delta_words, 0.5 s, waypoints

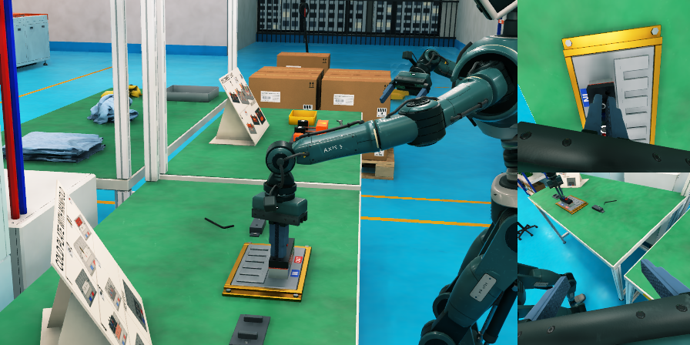R 459 356 2249, -56 57 -60, -73 0 69, 110. L 52 555 1419, 0 100 1, -88 0 48, 8. Base. Camera 626, 0 26 97, 100 -2 0

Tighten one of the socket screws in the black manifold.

R right 0 tipaway 0 L left 3 away 3 cw 38 close 8 B500500500
